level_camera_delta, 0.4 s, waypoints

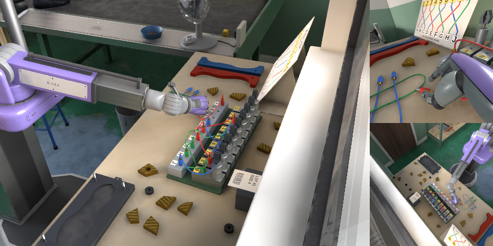R 9 927 1322, -9 71 70, 98 -6 18, 8, tips 15 28 122, 15 67 123, 6 37 87, -9 31 78, -18 32 70. Base. Camera 962, -3 61 79, 100 4 0

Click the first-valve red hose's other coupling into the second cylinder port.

R498524511501500499496t500502500i500497500m500500500r500500499l500500501 B500500500
